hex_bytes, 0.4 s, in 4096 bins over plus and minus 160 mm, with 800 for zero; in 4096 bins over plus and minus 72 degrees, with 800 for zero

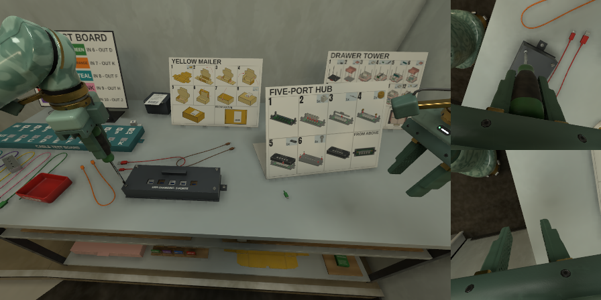R 327 246 191, 1 100 0, 6 0 100, 39. L -298 277 306, -1 100 0, -19 -1 98, 29. Base. Camera 475, 0 68 74, 100 0 0

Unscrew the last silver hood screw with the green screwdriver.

800800800800800800A427FB80288A8018017C9D3D800800800
